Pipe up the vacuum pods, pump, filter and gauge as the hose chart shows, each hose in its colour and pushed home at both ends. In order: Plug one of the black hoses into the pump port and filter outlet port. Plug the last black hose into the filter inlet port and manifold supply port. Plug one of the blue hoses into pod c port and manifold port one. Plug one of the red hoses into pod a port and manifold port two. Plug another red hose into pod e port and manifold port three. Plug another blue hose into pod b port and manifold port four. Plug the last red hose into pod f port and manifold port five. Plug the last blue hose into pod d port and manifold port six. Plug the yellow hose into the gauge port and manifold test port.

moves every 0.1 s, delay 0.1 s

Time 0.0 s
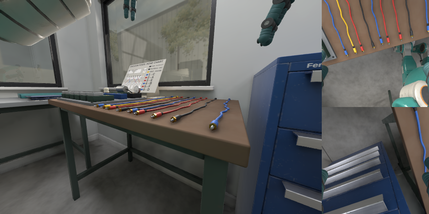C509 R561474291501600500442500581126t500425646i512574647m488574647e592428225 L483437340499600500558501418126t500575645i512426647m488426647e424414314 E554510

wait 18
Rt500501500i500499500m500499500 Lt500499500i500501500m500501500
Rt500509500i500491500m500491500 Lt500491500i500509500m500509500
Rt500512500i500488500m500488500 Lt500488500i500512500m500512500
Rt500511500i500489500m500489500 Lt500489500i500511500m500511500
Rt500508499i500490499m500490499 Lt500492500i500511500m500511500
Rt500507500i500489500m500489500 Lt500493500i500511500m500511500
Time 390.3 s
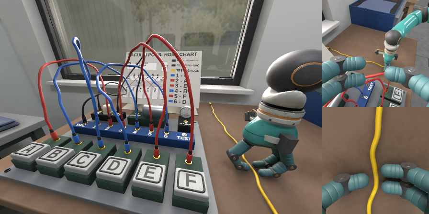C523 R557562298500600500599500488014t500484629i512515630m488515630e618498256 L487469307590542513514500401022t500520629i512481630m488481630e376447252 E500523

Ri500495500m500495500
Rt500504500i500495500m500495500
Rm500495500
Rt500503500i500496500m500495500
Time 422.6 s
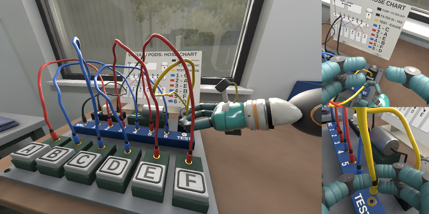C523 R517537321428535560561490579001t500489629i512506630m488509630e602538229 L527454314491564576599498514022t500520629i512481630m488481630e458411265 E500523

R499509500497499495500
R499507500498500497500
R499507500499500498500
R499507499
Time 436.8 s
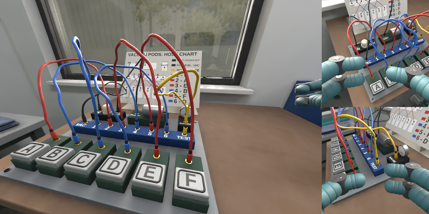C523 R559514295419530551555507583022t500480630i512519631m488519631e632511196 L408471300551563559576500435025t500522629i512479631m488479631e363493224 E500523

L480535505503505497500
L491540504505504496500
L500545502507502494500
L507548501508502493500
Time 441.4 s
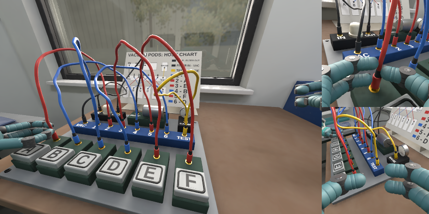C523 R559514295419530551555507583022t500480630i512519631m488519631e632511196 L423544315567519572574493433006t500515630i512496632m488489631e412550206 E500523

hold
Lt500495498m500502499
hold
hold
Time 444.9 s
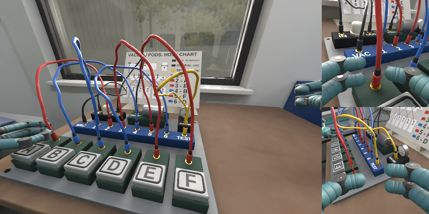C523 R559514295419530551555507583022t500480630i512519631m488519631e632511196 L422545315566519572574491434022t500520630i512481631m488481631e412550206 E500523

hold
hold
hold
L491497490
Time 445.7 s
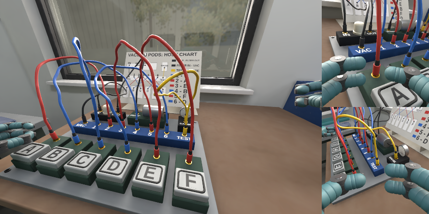C523 R559514295419530551555507583022t500480630i512519631m488519631e632511196 L415542309566519572575491434022t500520630i512481631m488481631e409549201 E500523

L475475481e483492493
L473469482e481490496
L474468484e479489497
L484480490
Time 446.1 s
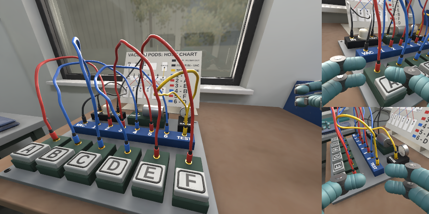C523 R559514295419530551555507583022t500480630i512519631m488519631e632511196 L404531300566519572575490434022t500520630i512481631m488481631e401545198 E500523

hold
hold
L501500501
hold
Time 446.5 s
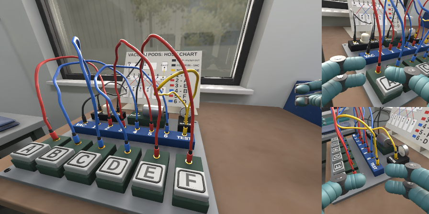C523 R559514295419530551555507583022t500480630i512519631m488519631e632511196 L400526298566519572575490434022t500520630i512481631m488481631e398543197 E500523

hold
hold
hold
hold
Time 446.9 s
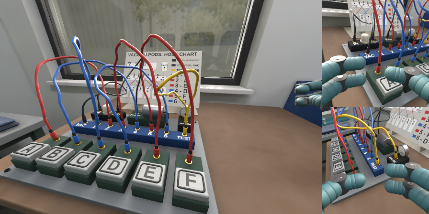C523 R559514295419530551555507583022t500480630i512519631m488519631e632511196 L400526298566519572574490434022t500520630i512481631m488481631e398543197 E500523

hold
hold
hold
hold
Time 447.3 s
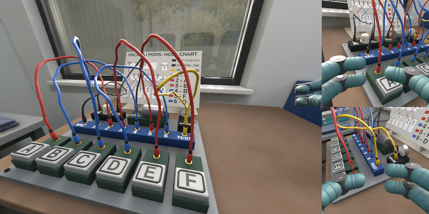C523 R559514295419530551555507583022t500480630i512519631m488519631e632511196 L400526298566519572574490434022t500520630i512481631m488481631e398543197 E500523

done
